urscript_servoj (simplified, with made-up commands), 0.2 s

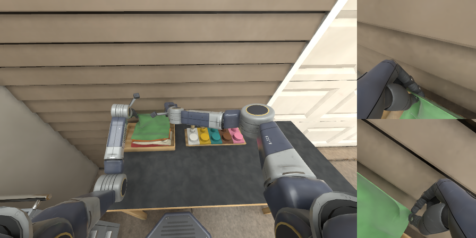R joints 8 81 -105 66 26 -45 91, 672 52 145, 33 17 -93, 93 9 34, 0, tips 16 40 123, 16 55 125, 7 45 63, -10 43 56, -22 42 51. L joints 9 38 -8 76 -5 -70 57, 674 240 137, 33 -34 -88, -68 -74 3, 0, tips 6 -47 123, 20 -43 123, 6 -45 63, -10 -43 56, -22 -42 51. Torso joints 610. Base. Camera 116 -3 672, 69 -3 -72, -4 -100 0
right: servoj([0.1323, 1.4069, -1.8301, 1.1509, 0.4506, -0.7770, 1.5892])
right: rq_move(255)
right: set_thumb([0.016, 0.040, 0.123])
right: set_index([0.016, 0.055, 0.125])
right: set_middle([0.007, 0.045, 0.063])
right: set_ring([-0.010, 0.043, 0.056])
right: set_little([-0.022, 0.042, 0.051])
left: servoj([0.1542, 0.6590, -0.1481, 1.3201, -0.0826, -1.2203, 1.0015])
left: rq_move(255)
left: set_thumb([0.006, -0.047, 0.123])
left: set_index([0.020, -0.043, 0.123])
left: set_middle([0.006, -0.045, 0.063])
left: set_ring([-0.010, -0.043, 0.056])
left: set_little([-0.022, -0.042, 0.051])
set_torso([0.610])
set_base([0.000, 0.000, 0.0000])

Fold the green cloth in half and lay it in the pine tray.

right: servoj([0.1208, 1.3670, -1.8319, 1.1093, 0.4095, -0.7513, 1.6030])
right: rq_move(254)
right: set_thumb([0.017, 0.056, 0.117])
right: set_index([0.019, 0.038, 0.118])
right: set_little([-0.021, 0.041, 0.051])
left: servoj([0.1523, 0.6444, -0.1466, 1.2837, -0.0880, -1.1683, 1.0091])
left: rq_move(253)
left: set_thumb([0.016, -0.059, 0.119])
left: set_index([0.020, -0.034, 0.118])
left: set_ring([-0.010, -0.042, 0.056])
left: set_little([-0.021, -0.041, 0.051])
set_base([0.000, 0.000, 0.0002])
